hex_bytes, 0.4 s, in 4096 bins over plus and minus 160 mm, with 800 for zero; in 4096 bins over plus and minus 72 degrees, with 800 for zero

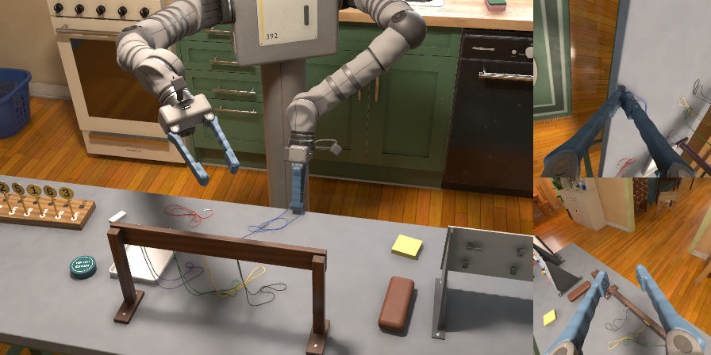R -134 744 1027, 47 47 -75, -85 0 -53, 50. L 22 1123 1380, -11 88 -46, -21 -47 -86, 0. Camera 1965, -3 60 80, 100 5 0

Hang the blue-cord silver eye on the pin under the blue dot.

80080080080080080098C811C2780F7B47D483FFFF
